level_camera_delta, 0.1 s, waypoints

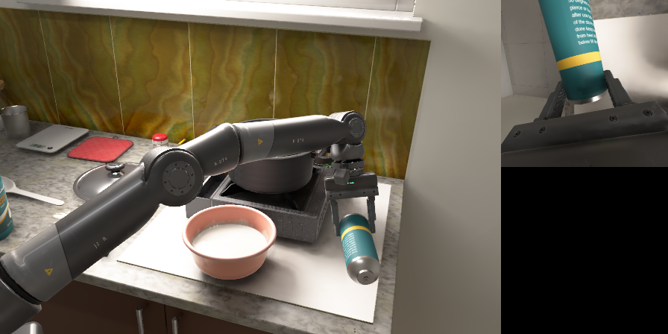R 239 592 845, 13 92 -37, -98 16 6, 64. Camera 1568, 1 46 89, 100 -1 0

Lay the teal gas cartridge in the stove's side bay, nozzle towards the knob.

R500500500499499500490
